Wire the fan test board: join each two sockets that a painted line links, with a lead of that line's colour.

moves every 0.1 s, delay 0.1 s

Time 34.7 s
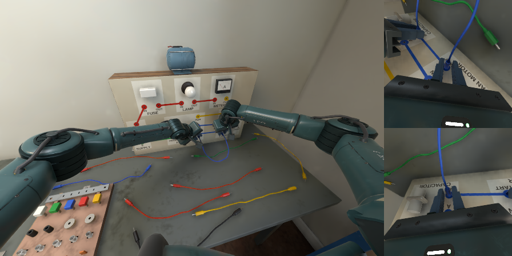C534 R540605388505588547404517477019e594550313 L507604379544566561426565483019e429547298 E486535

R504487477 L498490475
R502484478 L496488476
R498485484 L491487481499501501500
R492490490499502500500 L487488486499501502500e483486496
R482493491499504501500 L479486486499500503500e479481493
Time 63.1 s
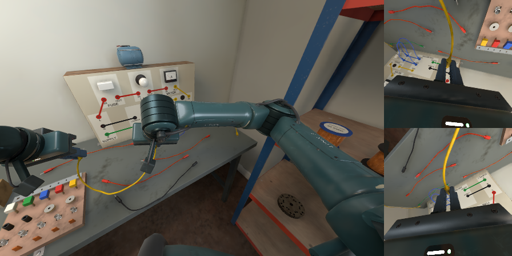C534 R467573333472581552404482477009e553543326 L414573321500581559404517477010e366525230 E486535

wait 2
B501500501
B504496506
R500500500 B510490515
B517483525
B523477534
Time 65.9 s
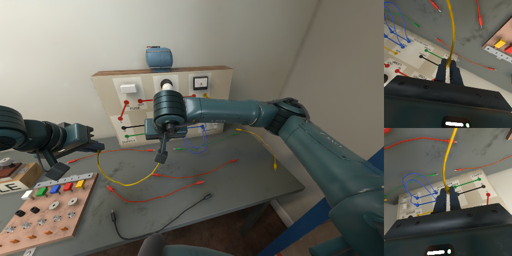C534 R479574346481582555403494476009e562542326 L431574335520577561410539479010e369522243 E486535

R534503539503500490500 L548503542503502480500e516499542
R534503539503500490500 L549503542504502479500e518506542
R534503540503500490500 L550503543504502479500
R534503539503500490500 L549503543503502479500
R534503539503500490500 L549503543503502479500
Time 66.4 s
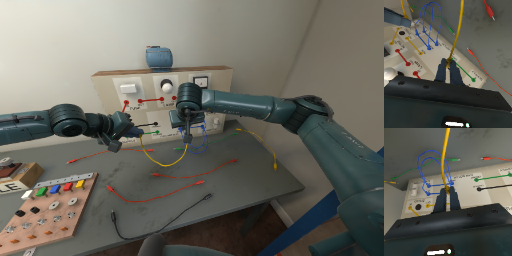C534 R496576365495581558404511476009e573540323 L454576355546563563428568484010e379526266 E486535

R534503540503500490500 L549503543504502479500e528523539
R534503541503501490500 L548503544504502479500e531527537
R531502541503500491500 L545502545503501480500
R528502541503500492500 L540502545503501482500
R521502537503500493500 L531503541503501486500
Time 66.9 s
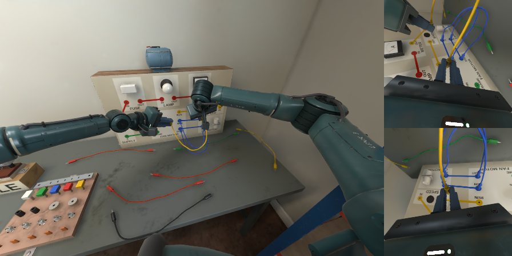C534 R513577387509578562407529477009e577539322 L480578378567539563457590490010e396545285 E486535

R514502531502500495500 L520503534502500489500
R506500520501500497500 L510501523502500494500
R502500511 L503500513501500497500
R500500505 L500500506
hold
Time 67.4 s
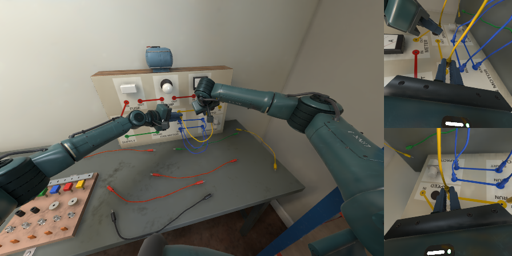C534 R518578397513576563409534478009e574539323 L486579389571531564467594492010e408559289 E486535

hold
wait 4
L500500499
hold
hold
hold
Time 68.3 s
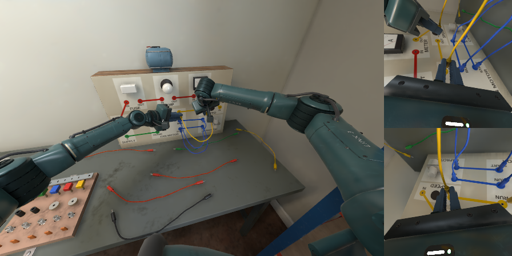C534 R518578397513576563409534478009e574539323 L486579389571531564467594492010e407559289 E486535

hold
R499499501 L500500501
R498499503 L499499503
R498499505 L499499505501501500500
R498499508 L497500508
R497500510500499500500 L497501511
R497500512 L497499513
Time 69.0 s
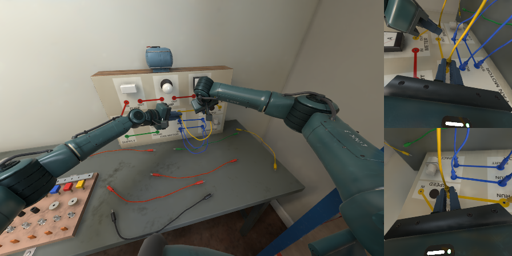C534 R516578400513576563409534477009e572539323 L485579392571530563467594493010e411561290 E486535

R497500513 L496500514
R497500513501500500500 L495500515500498500500
R496500514 L495500515501497500500
R496500515504499501500 L494501516
R496501516 L493501516502496500500
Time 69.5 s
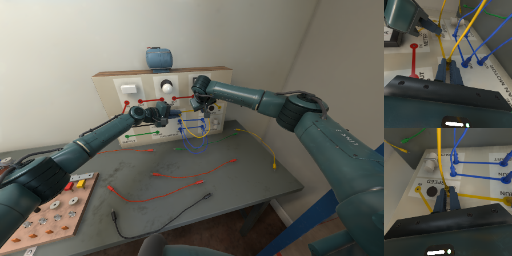C534 R515578405514577563409534478009e567539326 L483579397571531563466594492010e416562294 E486535

R497501516 L494501515
hold
hold
hold
hold
hold
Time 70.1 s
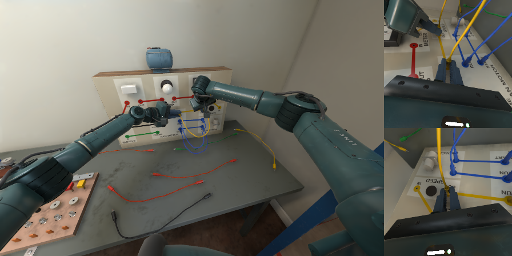C534 R515578406513577563409534478009e567539326 L484579397571531563466594492010e416562294 E486535

R497500511 L494501514
R498500509 L495501511501496499500
R499500505502499501500 L498501506501497499500
R500500500501499500500 L500500500501498500500
R500500499 L500500499500499500500
R500500499 L500500498
